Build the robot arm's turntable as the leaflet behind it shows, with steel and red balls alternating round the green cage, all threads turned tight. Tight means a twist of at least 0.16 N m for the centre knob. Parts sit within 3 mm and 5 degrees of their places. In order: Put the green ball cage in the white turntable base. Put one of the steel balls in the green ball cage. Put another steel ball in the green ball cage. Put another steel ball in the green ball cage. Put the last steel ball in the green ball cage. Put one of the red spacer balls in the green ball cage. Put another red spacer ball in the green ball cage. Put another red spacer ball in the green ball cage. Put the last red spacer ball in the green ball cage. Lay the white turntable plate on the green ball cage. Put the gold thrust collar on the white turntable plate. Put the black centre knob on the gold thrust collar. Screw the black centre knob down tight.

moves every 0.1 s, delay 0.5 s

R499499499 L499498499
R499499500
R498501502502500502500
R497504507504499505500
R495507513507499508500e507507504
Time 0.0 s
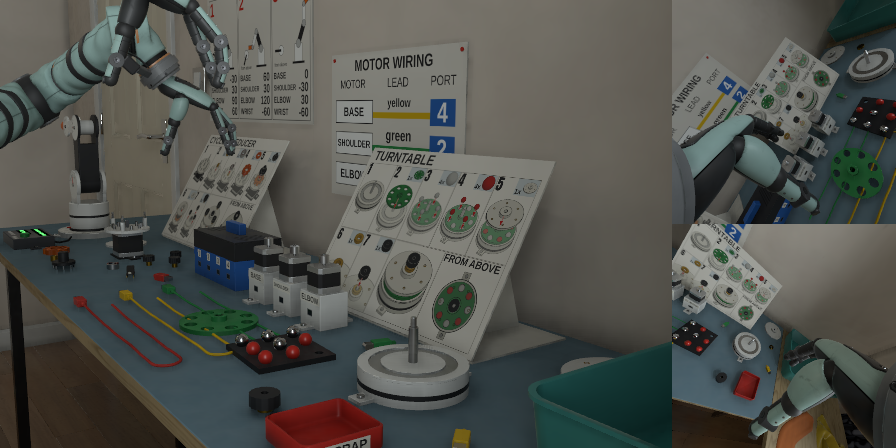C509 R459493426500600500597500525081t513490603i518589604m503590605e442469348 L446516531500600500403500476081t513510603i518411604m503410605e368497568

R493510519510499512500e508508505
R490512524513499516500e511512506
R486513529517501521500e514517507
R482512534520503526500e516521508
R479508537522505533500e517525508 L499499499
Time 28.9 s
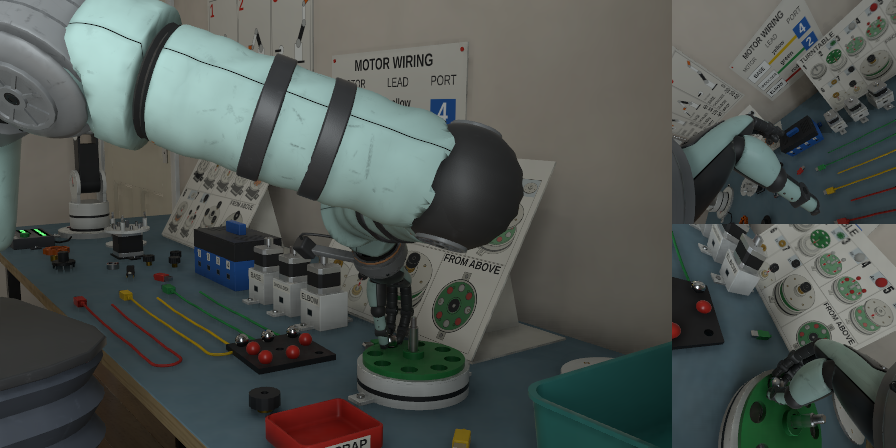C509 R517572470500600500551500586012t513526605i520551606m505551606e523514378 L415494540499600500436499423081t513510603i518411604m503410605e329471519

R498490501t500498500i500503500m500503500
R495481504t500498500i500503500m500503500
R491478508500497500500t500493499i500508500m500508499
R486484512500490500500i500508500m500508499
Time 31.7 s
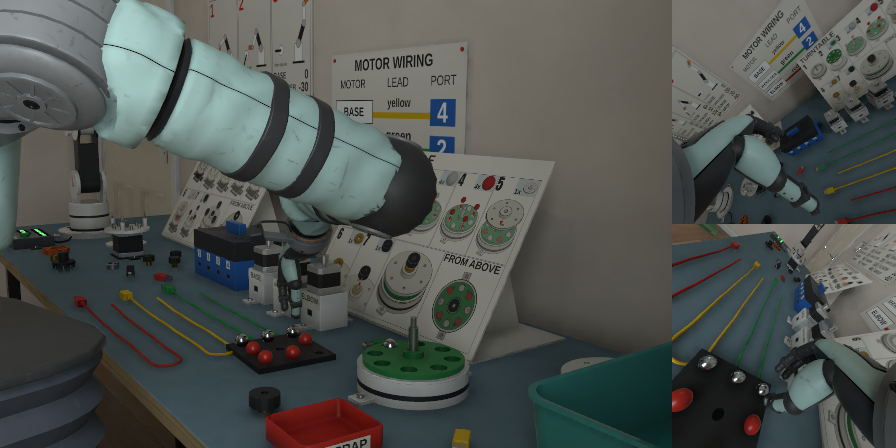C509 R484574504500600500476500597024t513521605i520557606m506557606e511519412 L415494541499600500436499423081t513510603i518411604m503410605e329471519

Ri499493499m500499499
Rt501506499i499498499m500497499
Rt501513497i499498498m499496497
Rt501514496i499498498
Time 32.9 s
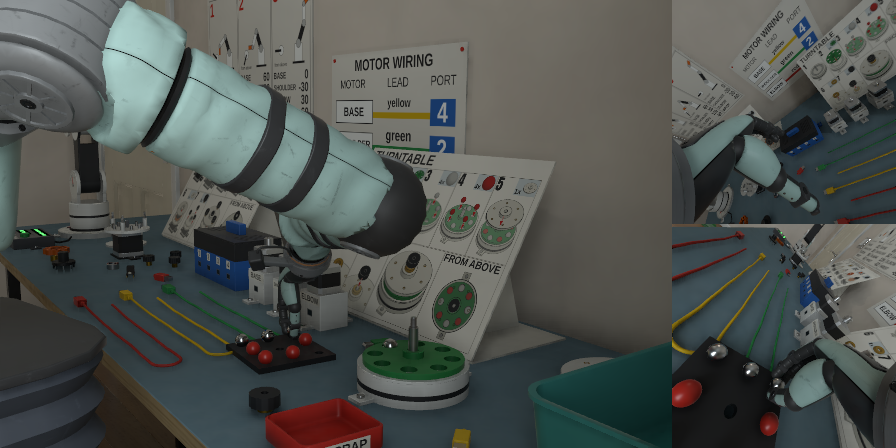C509 R484580504500600500476500597012t513525604i520549605m505550605e510522412 L415494541499600500436499423081t513510603i518411604m503410605e329471519

R525481456500504501500t500508498
R527489453500503501500
R528494452499503501500
R528497451499504500500
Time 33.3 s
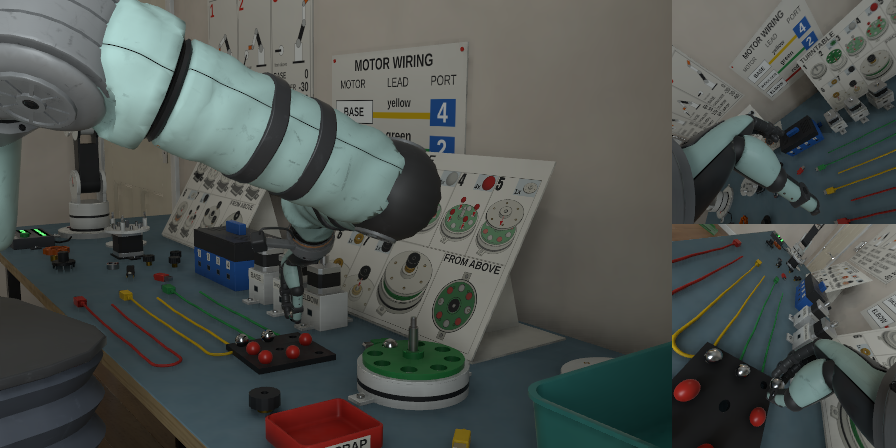C509 R487570499501600500477500597013t512524604i520549605m506550605e515516407 L415494541500600500436499423081t513510603i518411604m503410605e329471519

R528498451499504500500
R527498453499503500500
R525504457499503500500
R521510464500503501500
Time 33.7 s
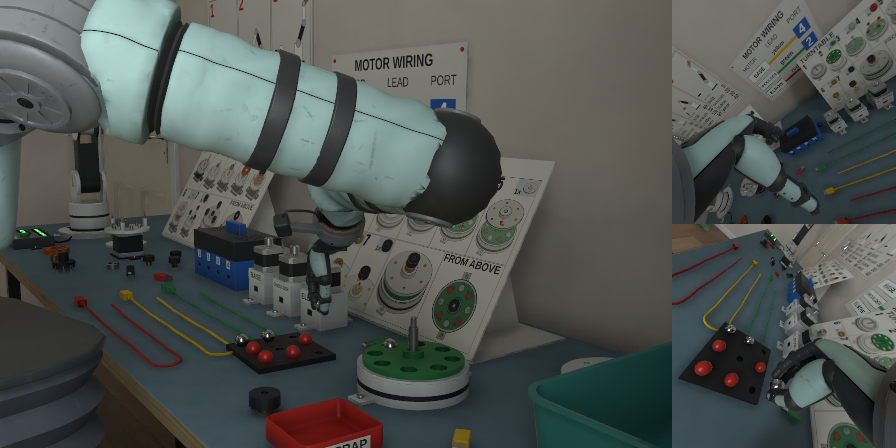C509 R499564480500600501482499598013t512524604i520549605m506550605e523510387 L415494540500600500436499423081t513510603i518411604m503410605e329471519

R512515477t501507498i499497499m500497499
R505517491t501506499i500498499
R501511498
R499503499
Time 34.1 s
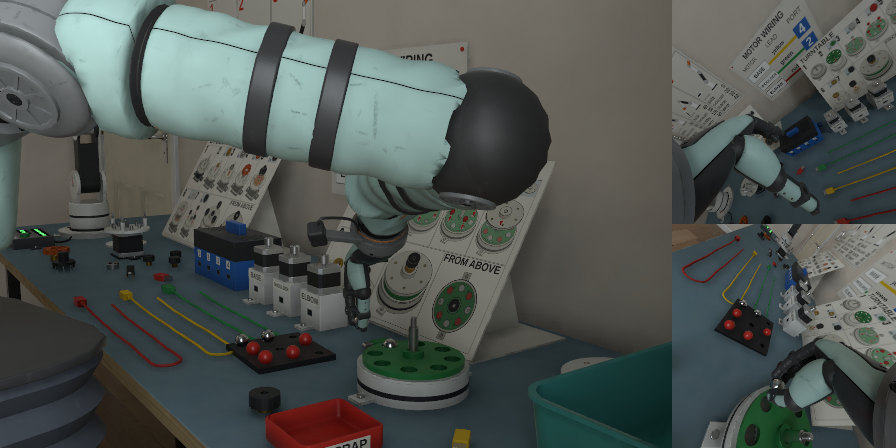C509 R510565460501600500487500599013t512524604i520549605m506550605e525504366 L415494540500600500436499423081t513510603i518411604m503410605e329471519

hold
R499498499
hold
hold
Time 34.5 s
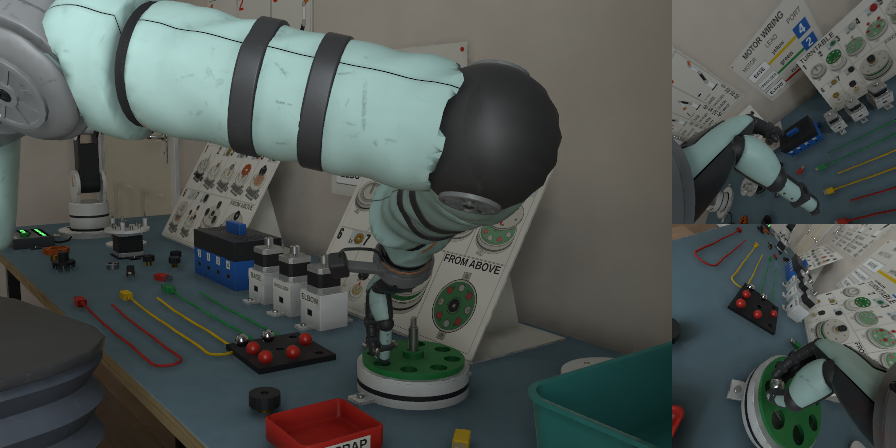C509 R514571454499600500488499599013t512524605i521549605m506551605e524505362 L416494540499600500436499423081t513510603i518411604m503410605e329471519

hold
R499498500
hold
hold
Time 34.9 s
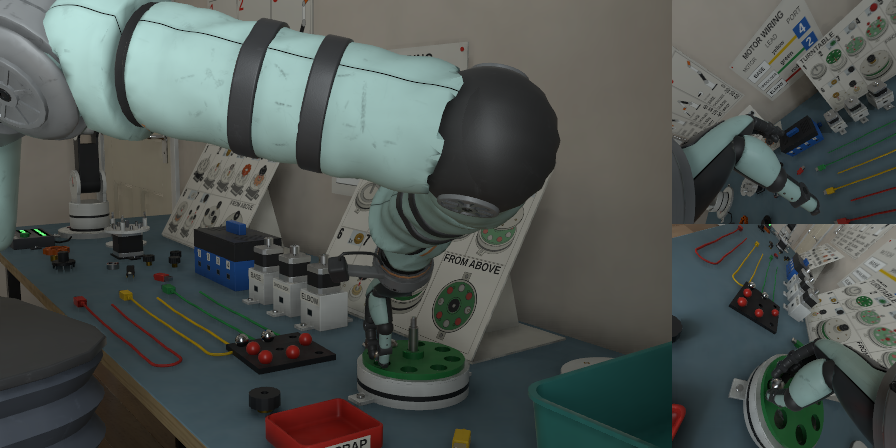C509 R514572454500600500489500599013t513524605i521549605m506551605e524505362 L415494540499600500436499423081t513510603i518411604m503410605e329471519

hold
Rt500503500i499499500m500498500
R499497499t500501500i500499500m500499500
R499496499t500499500i500501500m500501500
R499493500t500498500i500502500m500502500
R497486503t500498500i500503500m500503500
R493479507t500497500i500503500m500503500
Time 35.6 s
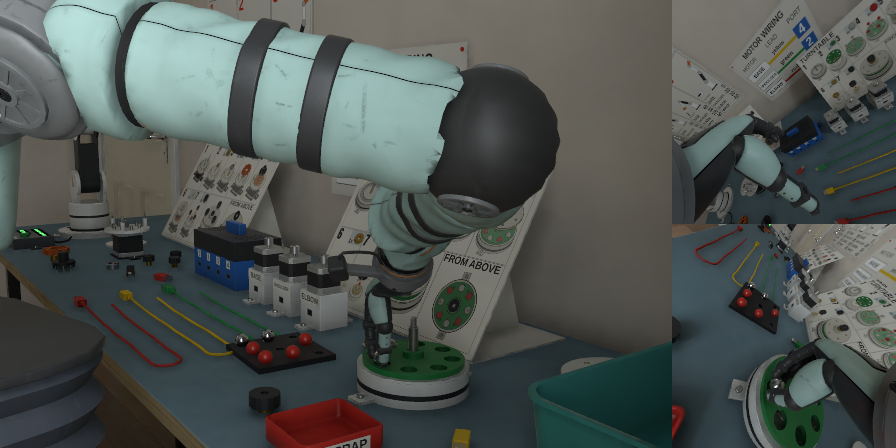C509 R514571454500600500488500599013t513524605i521549605m506551605e524505362 L415494540499600500436499423081t513510603i518411604m503410605e329471519

R483483518500503500500t500493500i500510500m500509500
R473490530500506500500t500495500
R468496536500507500500t500497500
R467499537500506500500
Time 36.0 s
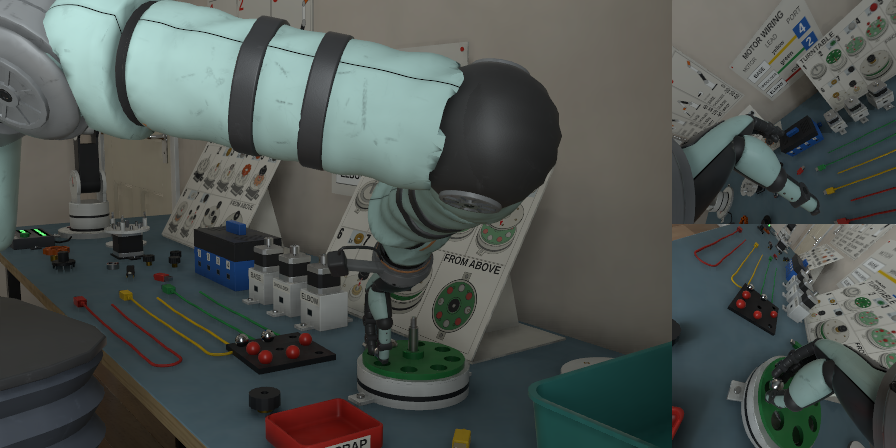C509 R513568455500600500489500599017t512522605i521551605m506553606e524503362 L416494540499600500436499423081t513510603i518411604m503410605e329471519

R467500537500506499500m499501499
R467499537501507499500t501501499i499500500
R467500536501507500500
R467501535500507500500
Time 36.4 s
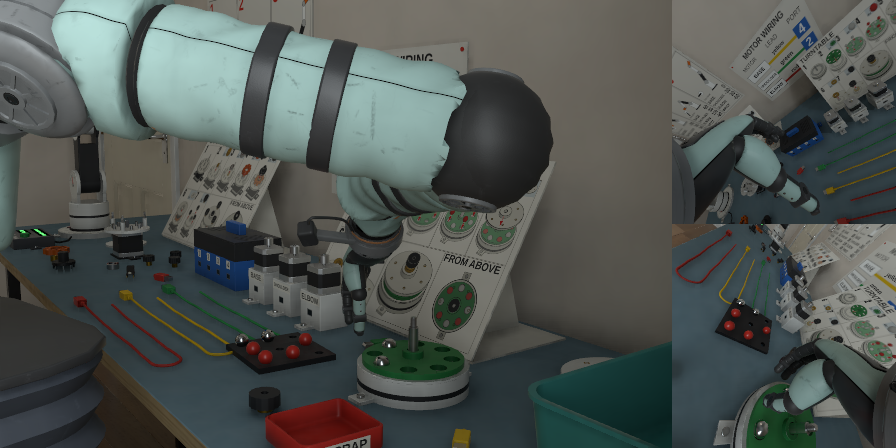C509 R503564467500600500496500600031t512517605i521560605m506561606e524508373 L415494540499600500436499423081t513510603i518411604m503410605e329471519

R469502535500506500500
R471504533501505500500
R478509523501504499500
R487511513
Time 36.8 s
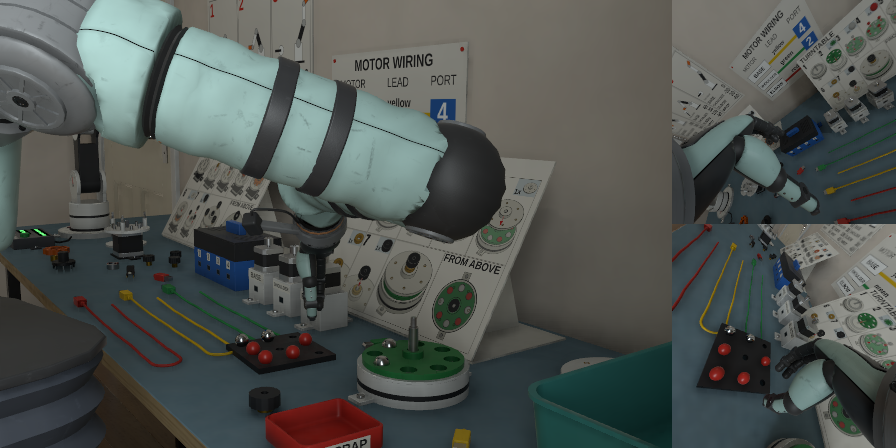C509 R489565483500600500506500600031t513517604i520561605m505562605e520516393 L415494540499600500436499423081t513510603i518411604m503410605e329471519

R494507505501501500500
hold
hold
hold
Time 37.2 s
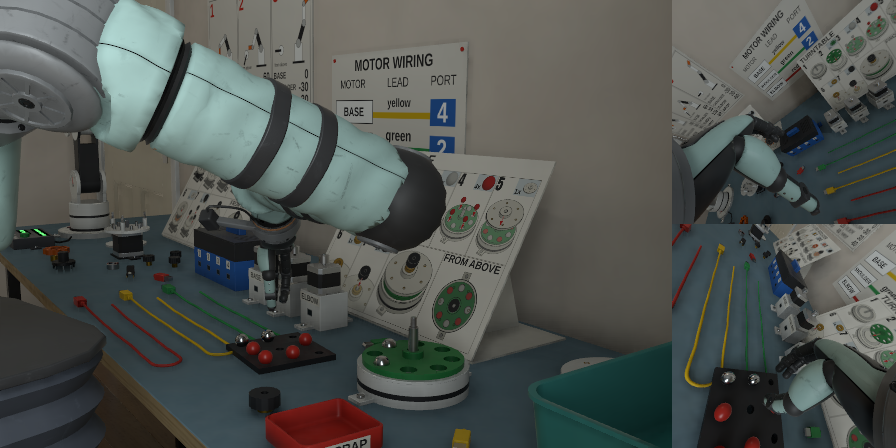C509 R477567497500600499514501599031t513518604i520561605m505562605e511521409 L415494541499600500436499423081t513510603i518411604m503410605e329471519

hold
hold
hold
hold
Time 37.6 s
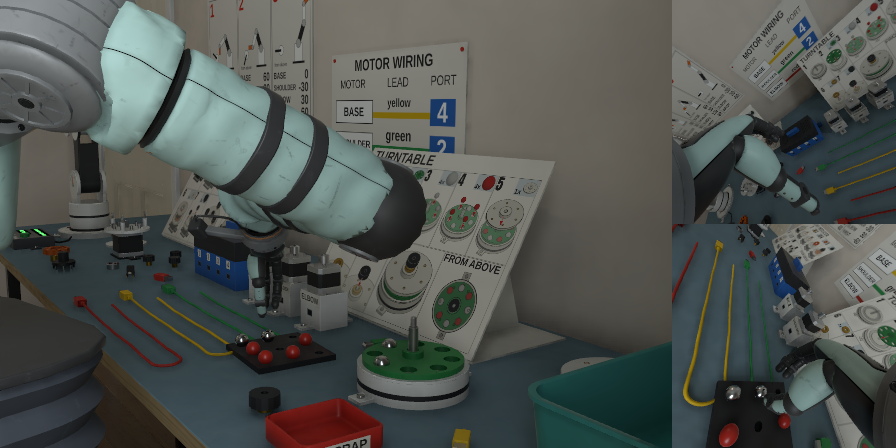C509 R475570499500600500515500599031t513518604i520561605m505562605e510523411 L415494540499600500436499423081t513510603i518411604m503410605e329471519

hold
R501510498t500504500i500495500m500496500
R502520498
R502521499i500495500m500496500
R500518499t500503500i500494500m500496500
R500510499t500503500i500495500m500496500
R500502498i500494499m500496500
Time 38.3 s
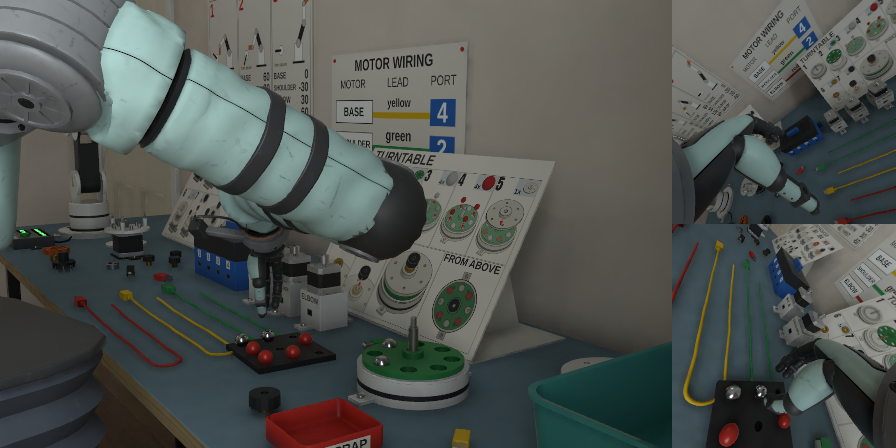C509 R476572499500600500515500599030t513518604i520560605m505561605e509524411 L415494541499600500436499423081t513510603i518411604m503410605e329471519

Rt500503500i500494499m500496500
Rt500503500i500498500m500496500
Rt500499500i500501500m500496500
Rm500496500
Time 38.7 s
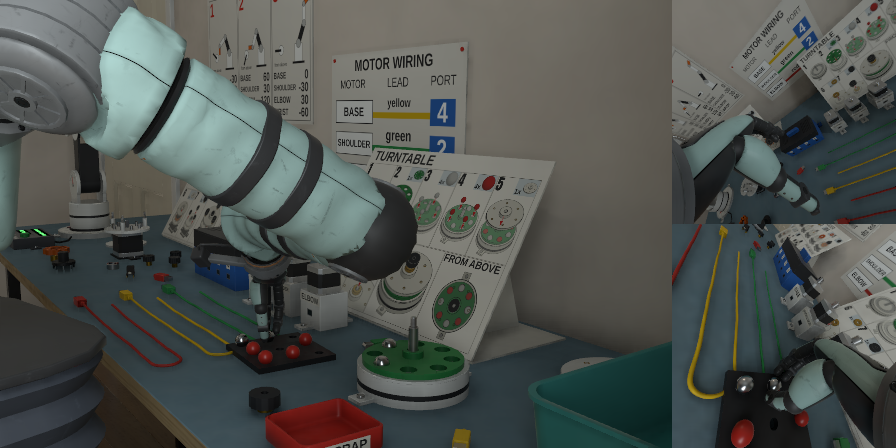C509 R476579499500600500515500599021t513522604i520554606m505557605e507527410 L415494541499600500436499423081t513510603i518411604m503410605e329471519

Rm500495500
Rt500504499i500497499m500499499
Rt500509498i499495499m500498498
Rt500507499i500496500m500500499
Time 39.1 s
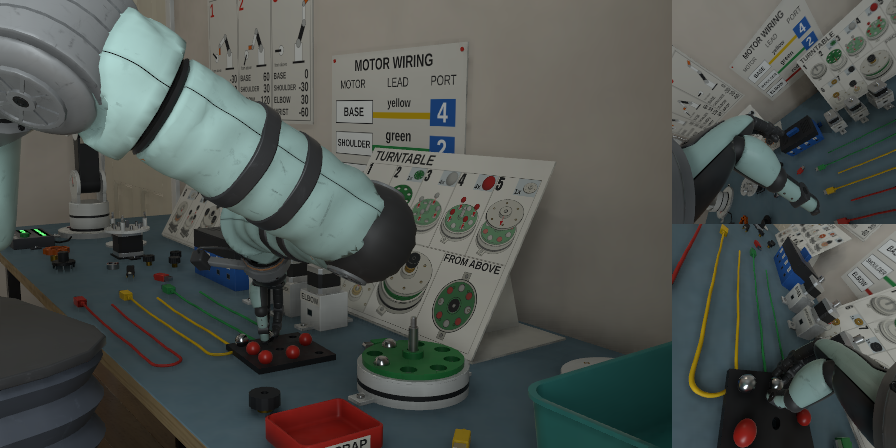C509 R476580499500600500515500599015t513523604i520551606m505551605e507528410 L415494541499600500436499423081t513510603i518411604m503410605e329471519

Rt500507499i499497499m500498499
Rt501508499i499495499m500497499
Rt501508498i499495498m500496498
Rt501509497i499494498m500495498
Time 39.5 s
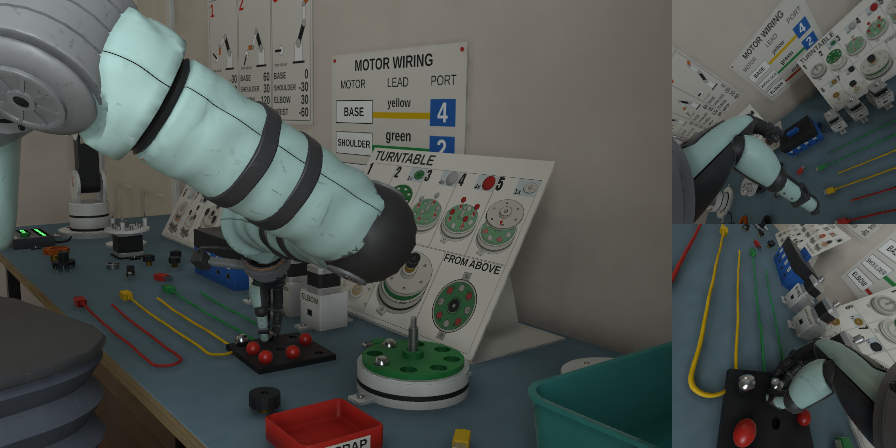C509 R476580499500600500515500599014t513523604i520550605m505550605e507528410 L415494541499600500436499423081t513510603i518411604m503410605e329471519

hold
Rt501509498
hold
R500496499
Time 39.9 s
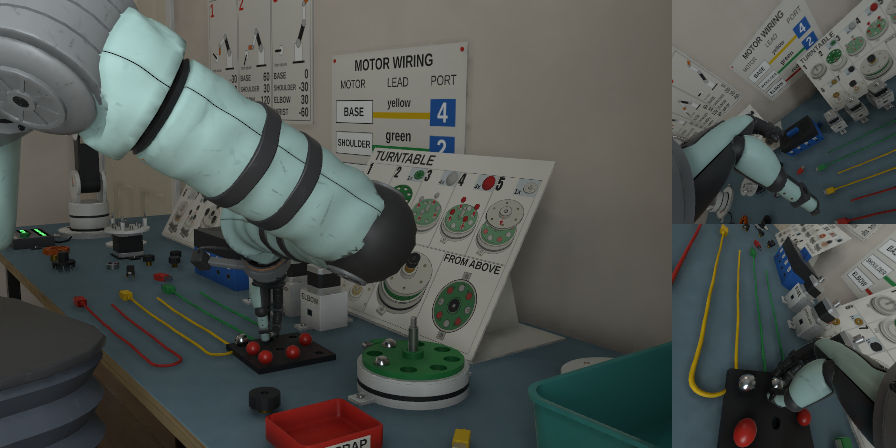C509 R476580499500600500515500599013t513525604i520550606m505550605e507528410 L415494541499600500436499423081t513510603i518411604m503410605e329471519

R502484499t501508498m500497499e506489503
R506471497500501500500t501507499i499496499m500498500
R516469492500505500500
R527473486500510500500
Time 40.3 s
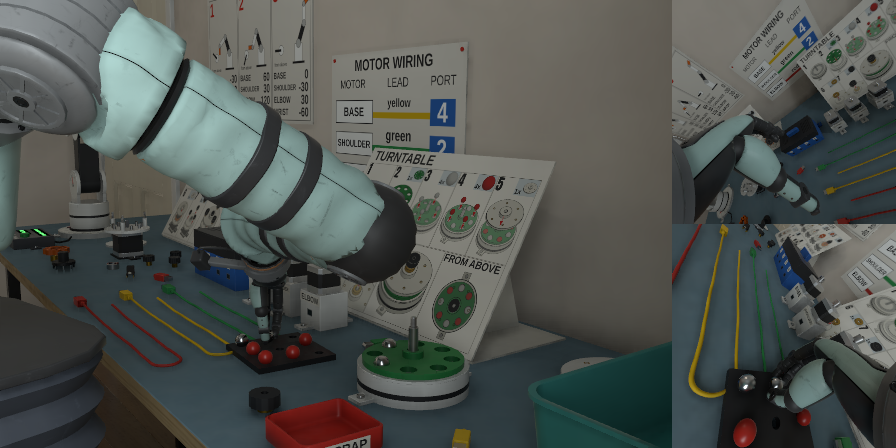C509 R476580499500600500515500599013t513524604i520550605m505549604e507528410 L415494541499600500436499423081t513510603i518411604m503410605e329471519

R532477476500512500500t501507498m500497499
R533481466500512500500t501508497i499495498
R533483461500511500500t501508498
R532484460499511500500
